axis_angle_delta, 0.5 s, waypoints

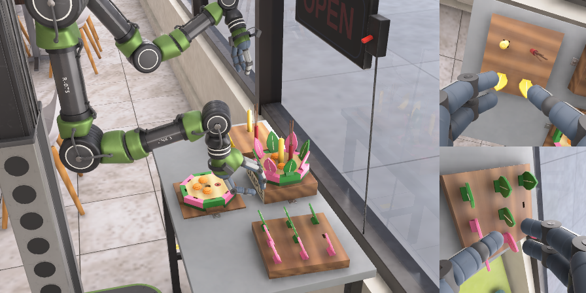R 501 -279 194, 67 -7 -74, 74 -5 67, 17, tips 0 -18 146, 12 16 146, -12 16 146. L 619 297 299, 11 4 -99, 22 -98 -2, 28, tips 0 23 146, 12 -22 147, -12 -22 147. Base. Camera 192 -1390 986, 16 85 -50, 98 -21 -4

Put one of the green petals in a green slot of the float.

right position: 0.3 -0.5 -0.3; rotation: 0.91 0.36 0.21 0.4; gripper: 1.8; thumb: 0.0 0.0 0.0; index: 0.0 0.0 0.0; middle: 0.0 0.0 0.0
left position: 0.3 -0.5 0.0; rotation: 0.89 0.45 -0.01 0.4; gripper: 2.8; thumb: 0.0 0.0 0.0; index: 0.0 0.0 -0.1; middle: 0.0 0.0 -0.1
base: -0.5 1.0 1.5
